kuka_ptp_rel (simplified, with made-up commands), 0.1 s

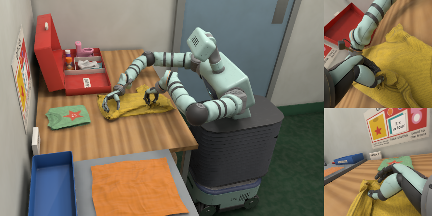R joints 105 51 -73 86 70 -18 94, 731 40 813, 0 88 -47, 99 6 12, 33, tips 13 16 104, 18 62 105, 3 62 105. L joints 119 61 -70 124 97 -80 76, 527 13 810, 0 0 -100, -74 68 0, 0, tips 13 -35 102, 17 -48 104, 3 -48 104. Torso joints 30. Base. Camera 917 1317 1671, -27 -79 -55, -96 28 7

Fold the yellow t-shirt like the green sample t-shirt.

R: PTP_REL {A1 0.88, A2 0.34, A3 -1.27, A4 -0.04, A5 0.09, A6 0.53, A7 0.11}
R: GRIP(33.9)
L: PTP_REL {A1 0.20, A2 0.35, A3 0.14, A4 0.18, A5 0.46, A6 -0.07, A7 -0.10}
L: GRIP(0.0)
